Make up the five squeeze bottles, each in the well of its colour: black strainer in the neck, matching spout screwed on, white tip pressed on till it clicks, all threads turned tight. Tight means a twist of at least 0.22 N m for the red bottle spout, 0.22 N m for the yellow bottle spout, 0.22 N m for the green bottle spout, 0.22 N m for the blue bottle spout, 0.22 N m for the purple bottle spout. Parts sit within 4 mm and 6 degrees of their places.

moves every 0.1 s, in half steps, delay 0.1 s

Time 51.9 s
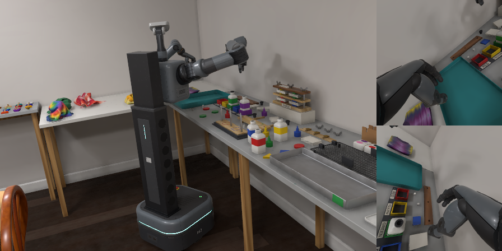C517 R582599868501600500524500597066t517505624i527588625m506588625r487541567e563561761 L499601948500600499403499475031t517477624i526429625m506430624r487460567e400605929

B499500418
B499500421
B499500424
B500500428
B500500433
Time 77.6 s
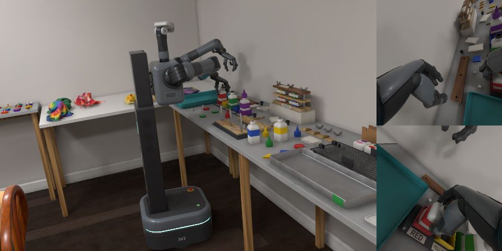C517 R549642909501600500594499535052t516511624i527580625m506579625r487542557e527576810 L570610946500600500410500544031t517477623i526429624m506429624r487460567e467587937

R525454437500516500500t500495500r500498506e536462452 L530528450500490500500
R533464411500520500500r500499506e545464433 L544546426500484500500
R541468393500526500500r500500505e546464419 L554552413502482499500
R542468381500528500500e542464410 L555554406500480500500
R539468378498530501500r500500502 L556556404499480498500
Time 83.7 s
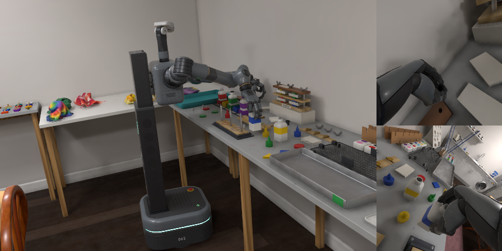C517 R572631706500600500528500404047t517513623i526577625m506577625r487541561e486560690 L608651877501600500400501501018t517472623i525437624m506438624r487460560e500611913

R536460613500462500500 L409458551498542501500r500499498
R533464616500460500500 L399456555500546500500i500505499
R529468616500462500500r500501498 L396454556501548502500r500499499
R526468615502462499500e558486527 L397454558499548503500
R520466618502460499500 L397452558499548503500
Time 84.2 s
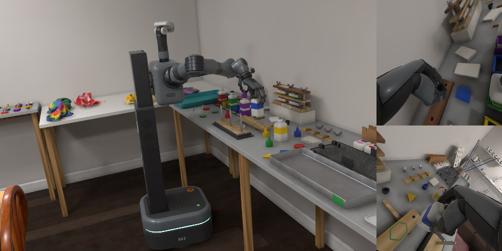C517 R581621736500600499558499419047t517513623i526577625m506577625r487542558e501559695 L585639890501600500407501537017t517471623i525437624m506438624r487459557e478603931

R516466617500460500500 L398452557499548503500
R512468617500462500500 L400454556499546503500
R510466618502462499500 L407458551498544501500e426440515
R503466618502460499500e548482545 L422470542498538501500
R499466618500460500500e547478549 L436484534499530503500
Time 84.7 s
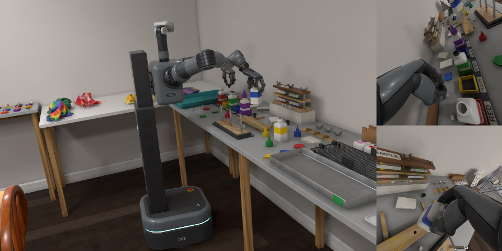C517 R585612768501600499583499445047t517513623i526577625m506577625r486542556e516556704 L558628905501600499431501572017t517471623i525437624m506438624r487458557e455588939

R495468618500462500500e546480550 L456500524499520503500
R492468617502462499500e543484553 L474506516499514503500
R487468617502460499500e539486555 L487506510
R483466616500460500500e536484558 L497502503500502500500
R476468615501462502500e533482562
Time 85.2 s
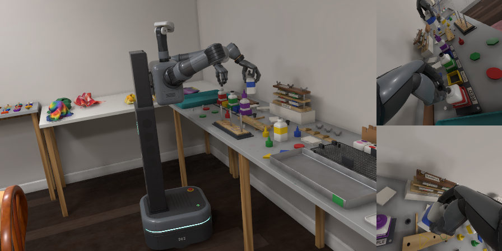C517 R584603799501600499598499478047t517513623i526577625m506577625r486542556e528551719 L548627911500600499444501583017t517471623i525437624m506438624r487458557e448582939

R474472611502464499500e529484562
R473484608502464499500
R471496600500466500500
R473510584501472502500
R479522562503480501500
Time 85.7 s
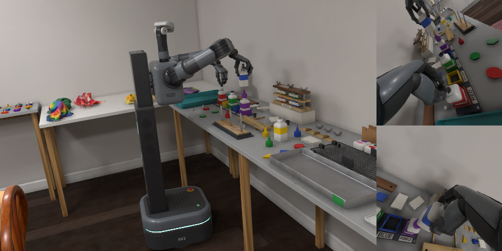C517 R576598829501600499599499512047t517513623i526577625m506577625r486542556e536548736 L548627911500600499444501583017t517471623i525437624m506438624r487458557e448582939

R484548544502486499500e516516528
R487576534502488499500e518526523 L499498498
R486600532502488499500e523540527
R486612532500488500500e524546531
R487602530500490500500
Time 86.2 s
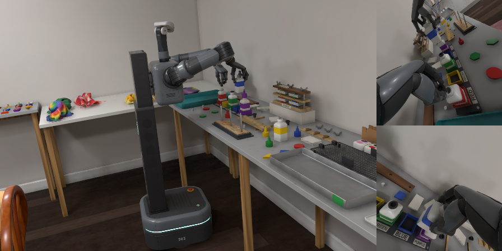C517 R572613842501600499596499527047t517513623i526577625m506577625r486542556e542553745 L547626911500600499444501583017t517471623i525437624m506438624r487458557e448582939

R491580524502492499500
R491554515
R495532509502496499500
R497514503
hold
